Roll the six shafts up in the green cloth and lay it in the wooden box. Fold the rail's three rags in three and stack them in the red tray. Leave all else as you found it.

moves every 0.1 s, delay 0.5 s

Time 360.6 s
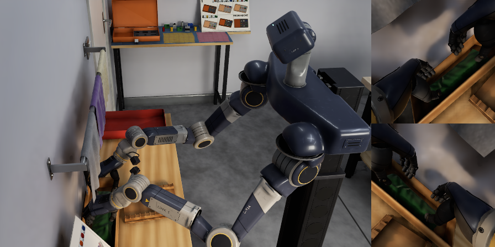C533 R425739509489598483407484467046t515516624i521577625m504577625r488578622l473580610e518719569 L429739477486598514598516489047t515484624i521422625m504423625r487422621l472420609e529713428

R518487508498504511500 L520487496500497511500
R518488508498503511500 L520488496500497511500
R516489507498503511500 L517489496500497511500
R514491506498503509500 L514491497500497510500
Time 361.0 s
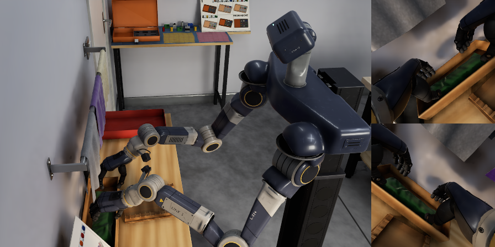C533 R431734512476595480408471472046t515516624i521577625m504577625r488578622l473580610e528725570 L435734476472595513596529493047t515484624i521422625m504423625r487422621l472420609e538719427

R510493505499502507500 L511494498500498507500
R506495503500501504500 L508496498500499504500
R503498501500501502500 L504498499500499502500
hold
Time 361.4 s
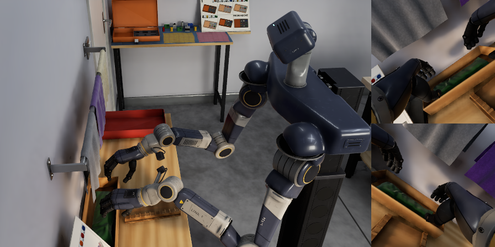C533 R438728516459589479413455478046t515516624i521577625m504577625r488578622l473580610e543731568 L442728474456589511589545498047t515484624i521422625m504423625r487422621l472420609e552727430

R501500500
L501499500
hold
hold
